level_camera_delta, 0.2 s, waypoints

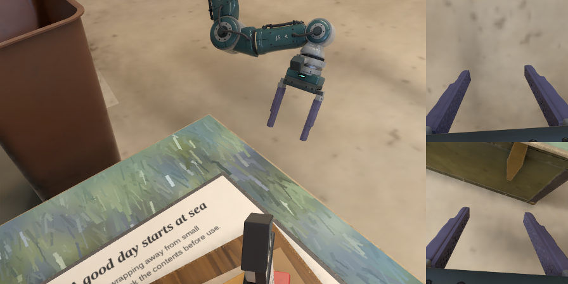R 108 623 716, -37 82 -44, -76 0 64, 80. L 606 599 1053, 0 100 -1, -80 -1 -60, 80. Camera 926, -7 67 74, 99 11 0

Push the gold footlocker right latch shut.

done
